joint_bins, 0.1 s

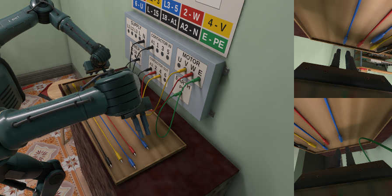R joints 105 17 -124 89 -91 101 -25, 482 -215 906, 0 -67 -74, 100 1 -1, 17. L joints 107 25 -126 94 85 -98 153, 481 265 905, 1 67 -74, -100 2 -1, 17. Torso joints 353. Base. Camera 190 -631 1465, 45 64 -62, 84 -54 5

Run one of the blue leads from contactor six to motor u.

128 128 128 128 128 128 128 39 128 128 128 128 128 128 128 39 128 128 128 128
